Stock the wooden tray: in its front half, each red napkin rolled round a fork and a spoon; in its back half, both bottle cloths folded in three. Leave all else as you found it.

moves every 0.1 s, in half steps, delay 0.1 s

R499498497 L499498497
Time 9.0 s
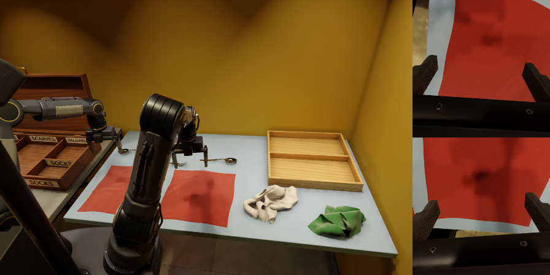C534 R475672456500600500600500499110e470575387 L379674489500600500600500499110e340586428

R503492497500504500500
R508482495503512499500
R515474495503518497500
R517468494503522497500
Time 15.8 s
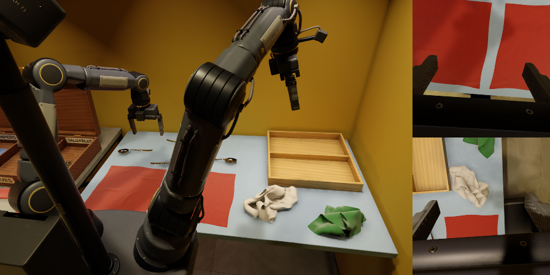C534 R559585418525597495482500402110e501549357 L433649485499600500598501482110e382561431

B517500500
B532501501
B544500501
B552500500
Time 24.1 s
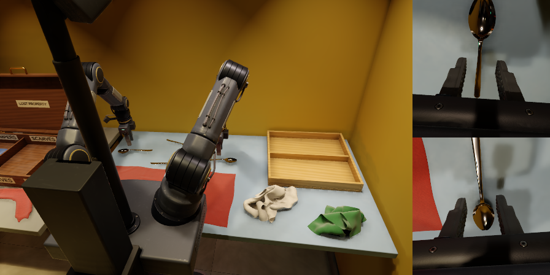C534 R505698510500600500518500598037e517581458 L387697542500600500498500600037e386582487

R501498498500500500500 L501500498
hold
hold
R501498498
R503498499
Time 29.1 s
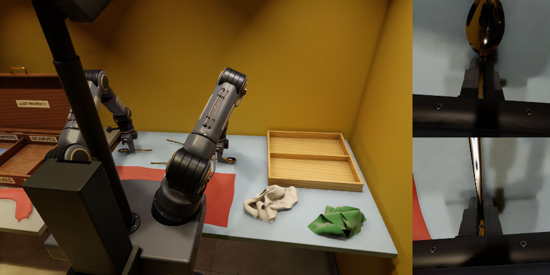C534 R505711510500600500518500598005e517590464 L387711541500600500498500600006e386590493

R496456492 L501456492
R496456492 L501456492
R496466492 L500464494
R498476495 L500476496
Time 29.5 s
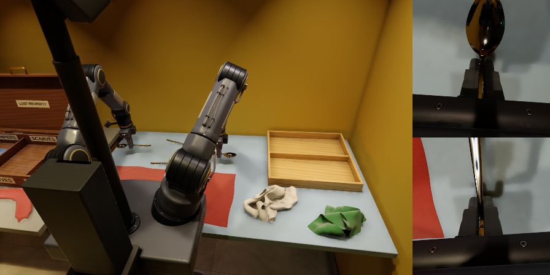C534 R505702508500600500518500598005e517583459 L388702540500600500498500600006e386583489

R499486497 L500488496
hold
hold
hold
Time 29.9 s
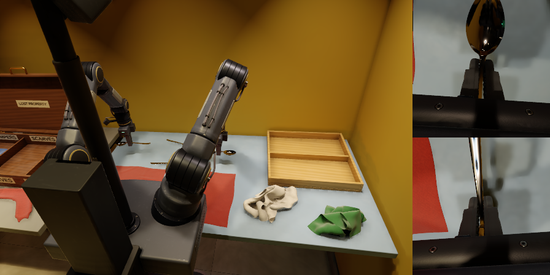C534 R504699508500600500518500598005e517581458 L388699539500600500498500600006e386581487

R495500490 L501498496500506500500
R488498481 L501498492500514500500
R482498468 L501498485502522501500
R477498459 L502498484502530501500
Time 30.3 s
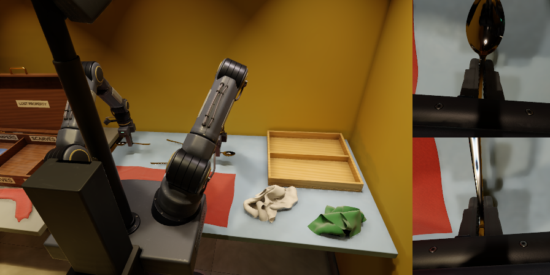C534 R503699505500600500518500598005e516580457 L388699538500600500505500600006e386581487

R476500455 L504498484500534500500
R476500455 L504498482498532499500
R474500454 L503498482500532500500e480496497
R474498454 L503498480500534500500e480494497
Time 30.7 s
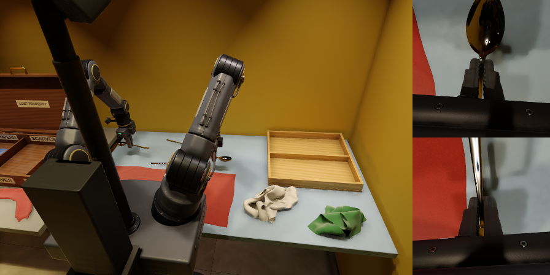C534 R497699496500600500518500598005e514576455 L389699535500600500530500596006e384579486

R474500454 L503498482500534500500e488496498
R474502454 L504500482500532500500
R474502454 L504500482500532500500
R476500457 L505498481500532500500
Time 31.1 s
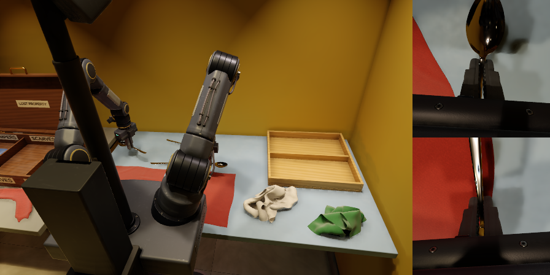C534 R492700486500600500518500598005e510572454 L390699531500600500553500585006e380578485

R476502455 L503498480500534500500
R474508454 L503498480500534500500
R477518459 L504498482500532500500
R480530467 L504498482500532500500
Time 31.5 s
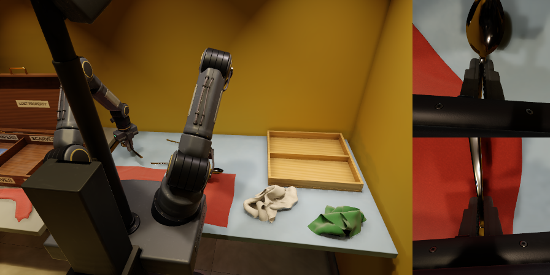C534 R486701477500600500518500598005e504569454 L390699527500600500573500569006e378576484

R489540479 L505498481500534500500
R495544490 L503498480500534500500
R498536495 L503498482500532500500
R499524497 L505498481500532500500
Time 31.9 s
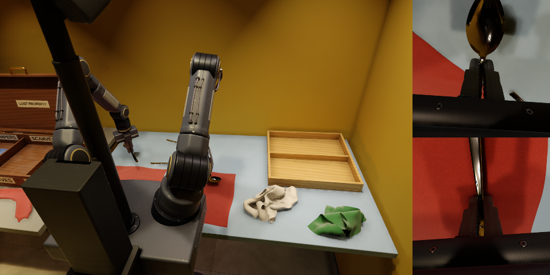C534 R484710473500600499518501598005e496574461 L391699523500600500588500548006e376575483

R501510498 L505498481500534500500
R501502498 L503500480500534500500
L505498481500532500500
L505498481500532500500
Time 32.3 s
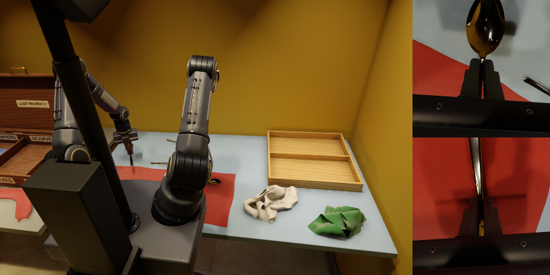C534 R484712473500600500518500598005e493576464 L392699519500600500597500524006e375574482

L504498482500532500500
L505498481500534500500
L503498480500534500500
R501500498 L503500480500530500500
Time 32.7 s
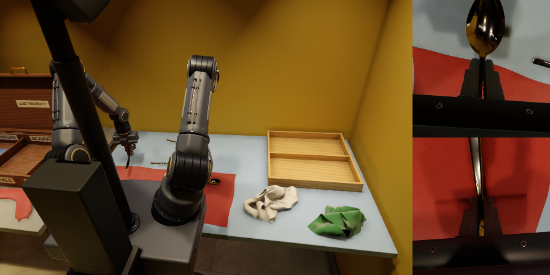C534 R484712473500600500518500598005e493576464 L393699516500600500600500499006e373573481

L502500488500518500500
L501498496
hold
hold
L502498490500514500500
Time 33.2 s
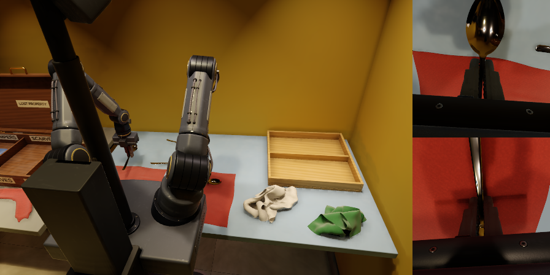C534 R484712473500600500518500598005e493576464 L394699514500600500599500488006e372573480

L504498482500528500500
L505498481500534500500
L504498482500534500500
L503498480500534500500
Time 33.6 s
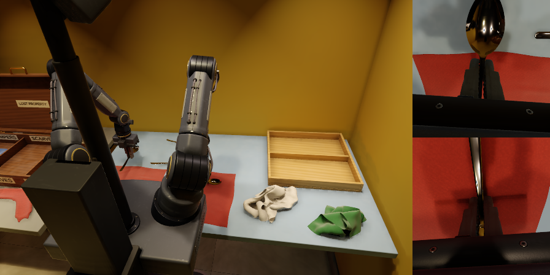C534 R484712473500600500518500598005e493576464 L394699511500600500596500471006e371572480

L503498480500532500500
L505500481500532500500
L505500481500532500500
L505498481500534500500
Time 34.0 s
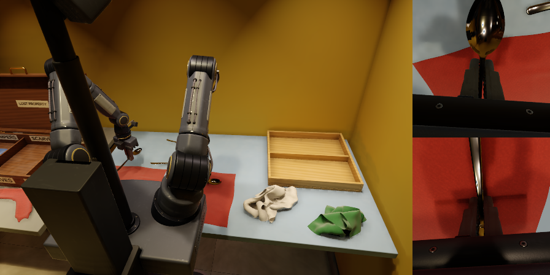C534 R484712473500600500518500598005e493576464 L395699507500600500585500448006e370572479

L505498481500534500500
L505498481500532500500
L505498481500532500500
L505498481500534500500
